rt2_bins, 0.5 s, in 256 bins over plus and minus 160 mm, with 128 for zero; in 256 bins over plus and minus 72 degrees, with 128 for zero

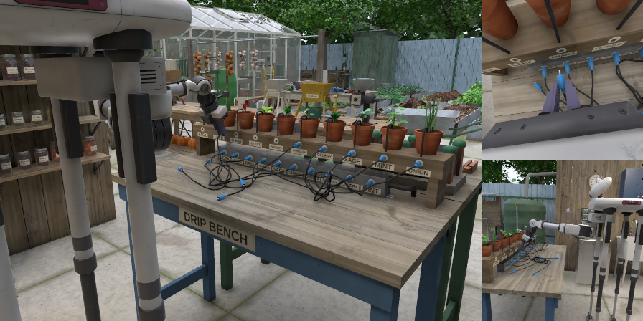R 788 288 155, 50 3 -86, 6 -100 -1, 13. Base. Camera -272 -782 438, 71 65 -26, 67 -74 -1

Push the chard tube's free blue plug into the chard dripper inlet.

0 143 128 119 128 128 125 255 128 128 128
